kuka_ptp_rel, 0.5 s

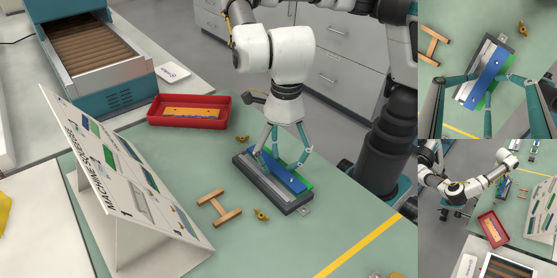R joints 110 27 -101 83 -79 86 61, 592 -43 892, 0 0 -100, -99 11 0, 45, tips 0 -33 199, 23 14 198, -23 14 198. Torso joints 247. Camera 1009 277 1427, -43 -62 -66, -78 62 -7

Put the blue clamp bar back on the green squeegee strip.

PTP_REL {A1 0.74, A2 -0.11, A3 0.43, A4 -0.24, A5 0.57, A6 0.88, A7 -0.08}
GRIP(55.3)
SET_thumb({thumb_x 0.0, thumb_y 1.4, thumb_z 0.0})
SET_index({index_x 2.5, index_y 0.5, index_z 0.9})
SET_middle({middle_x -2.4, middle_y 0.0, middle_z 1.0})
